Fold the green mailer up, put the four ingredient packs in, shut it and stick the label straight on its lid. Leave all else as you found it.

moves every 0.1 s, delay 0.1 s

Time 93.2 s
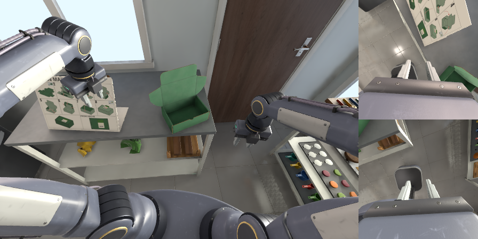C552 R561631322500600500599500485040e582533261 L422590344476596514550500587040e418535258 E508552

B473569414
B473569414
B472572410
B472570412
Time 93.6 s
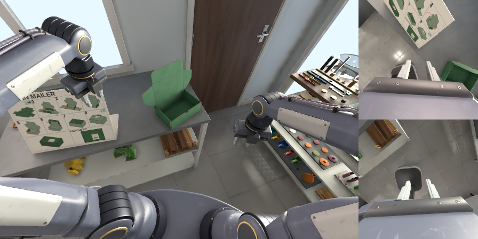C552 R561631322500600500599500485040e580533257 L422590344476596514550500587040e415535260 E508552

B473568414
B473568413
B474565417
B475564420
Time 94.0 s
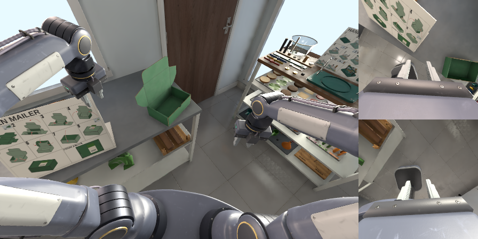C552 R561631322500600500599500485040e583533261 L422590344476596514550500587040e418535259 E508552

B476561424
B476558428
B477553432
B479550436
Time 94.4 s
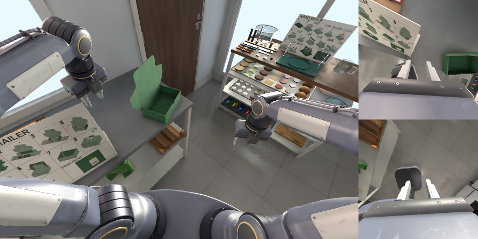C552 R561631322500600500599500485040e583533260 L422590344476596514550500587040e418535259 E508552

B481547440
B482542447
B484537454
B486531460
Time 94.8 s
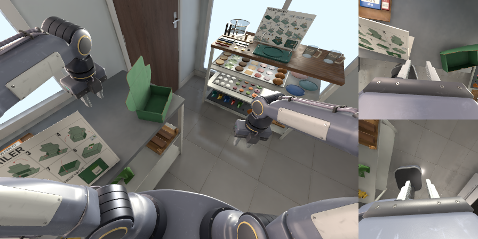C552 R561631322500600500599500485040e582533259 L422590344476596514550500587040e417535259 E508552

B488526466
B491520474
B493515481
B496509488
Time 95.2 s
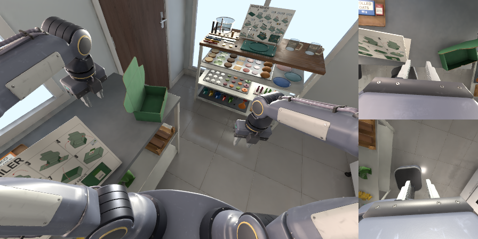C552 R561631322500600500599500485040e581533258 L422590344476596514550500587040e416535260 E508552

B498504495
hold
B499501499
B499502497
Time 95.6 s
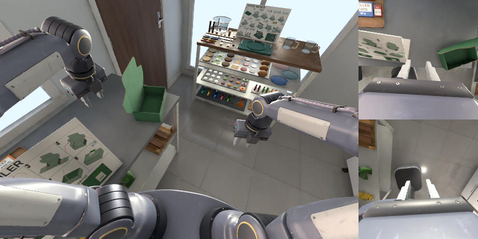C552 R561631322500600500599500485040e580533257 L422590344476596514550500587040e415535260 E508552

B499503496
B498504495
B498505494
B497505493
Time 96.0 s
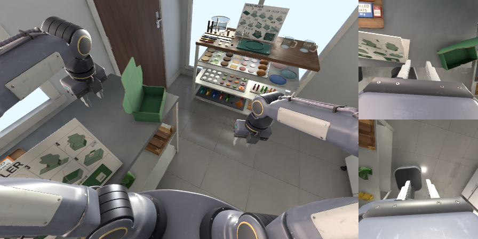C552 R561631322500600500599500485040e580533257 L422590344476596514550500587040e415535259 E508552

B497506492
B497507491
B497508490
B496508490
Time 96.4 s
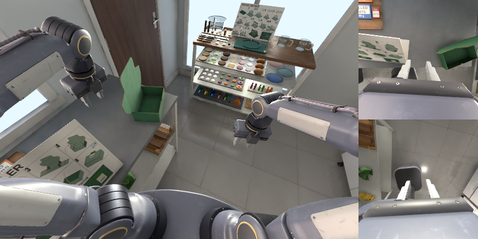C552 R561631322500600500599500485040e580533257 L422590344476596514550500587040e415535260 E508552

B496508489
B496509488
B496509488
B495510488
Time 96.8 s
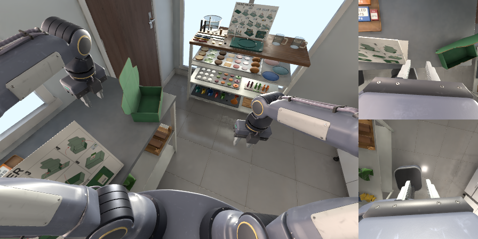C552 R561631322500600500599500485040e580533258 L422590344476596514550500587040e416535260 E508552

B495510488
B495510487
B495510486
B495510486
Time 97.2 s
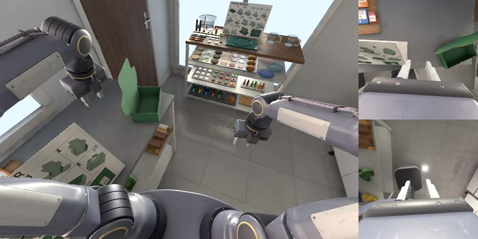C552 R561631322500600500599500485040e581533258 L422590344476596514550500587040e416535260 E508552

B495510487
B495510488
B495510487
B496509488
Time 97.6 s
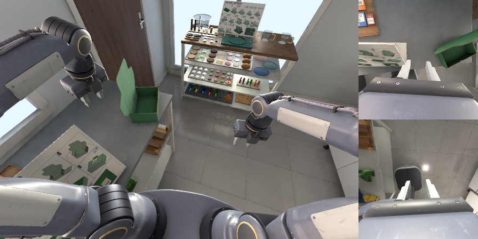C552 R561631322500600500599500485040e580533258 L422590344476596514550500587040e416535260 E508552

B496509488
B496509489
B496508490
B497507491
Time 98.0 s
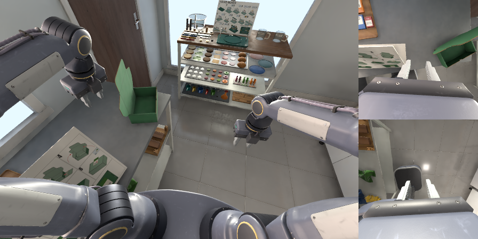C552 R561631322500600500599500485040e580533257 L422590344476596514550500587040e415535260 E508552

B497507491
B497506492
B497505493
B498505494
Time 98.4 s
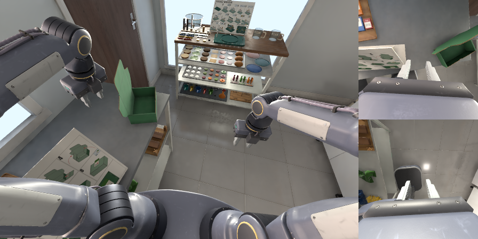C552 R561631322500600500599500485040e580533257 L422590344476596514550500587040e415535260 E508552

B498504495
B499503496
hold
B499501499
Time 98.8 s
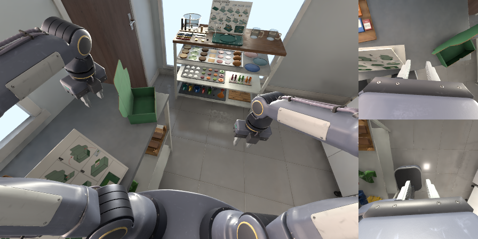C552 R561631322500600500599500485040e580533257 L422590344476596514550500587040e415535260 E508552

hold
hold
hold
hold
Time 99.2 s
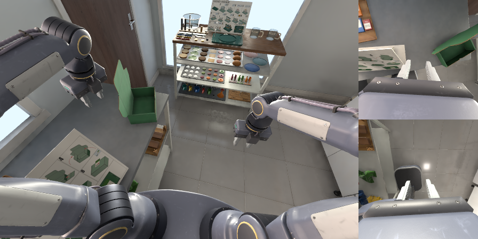C552 R561631322500600500599500485040e580533257 L422590344476596514550500587040e415535260 E508552

hold
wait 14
L482503509500493500540
L463508520500485500540
L452511523500481500540
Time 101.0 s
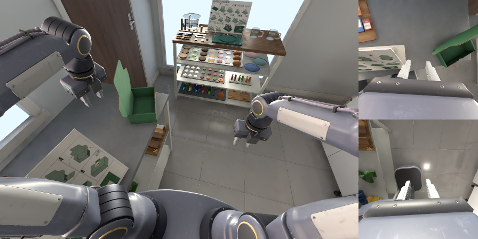C552 R561631322500600500599500485040e580533258 L420590345475596514547500588040e417534261 E508552

L451512519500481500540
L450514512501482500540
L448516508501482500540
L448517500501482500527
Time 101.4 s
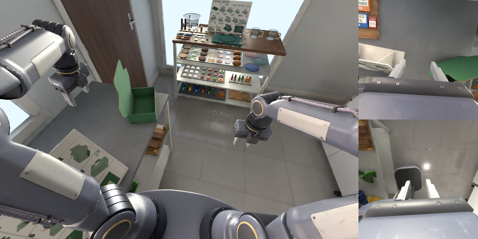C552 R561631322500600500599500485040e580533257 L399596353473596506522500598074e430530273 E508552

L450517494500482501500
L451519487500481501500
L453520482500481500500
L456520475501482500500
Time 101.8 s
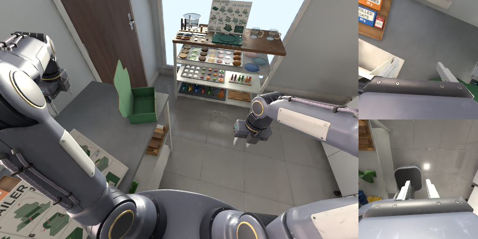C552 R561631322500600500599500485040e580533257 L378604352472596498495501600101e434533286 E508552

L459520470501482500500
L462521466501482501500
L465520465500482501500
L468520461500482500500
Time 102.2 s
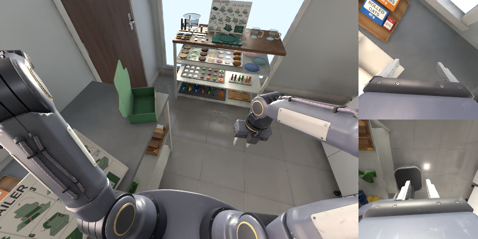C552 R561631322500600500599500485040e580533257 L361613340474596492469500595101e430536292 E508552

L470520459500481500500
L473519457500482500500
L474519456500482500500
L475519454500482500500
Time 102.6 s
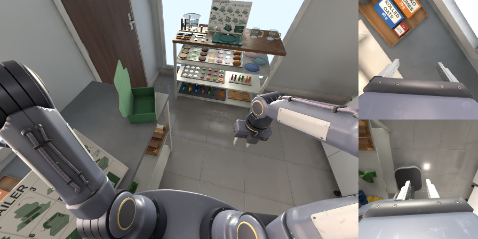C552 R561631322500600500599500485040e580533257 L346622322478596484442500582101e424540296 E508552

L477520455500482500500
L480520454500482500500
L481520454500482501500
L482520453500482501500
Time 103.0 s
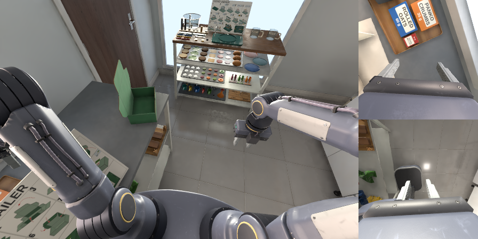C552 R561631322500600500599500485040e580533257 L337631303483596479423500564101e416545299 E508552

L483520451500481500500
L484521452500482500500
L485522452500482500500
L486523452500483500500
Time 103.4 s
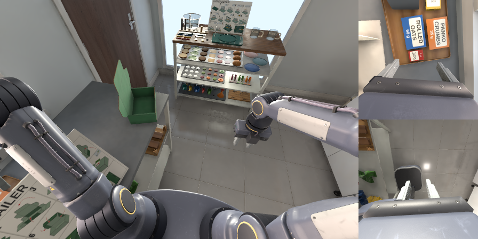C552 R561631322500600500599500485040e580533257 L331639286488596475410500544101e409550300 E508552

L488523453500486500500
L489525452500491501500
L490524457
L494515472
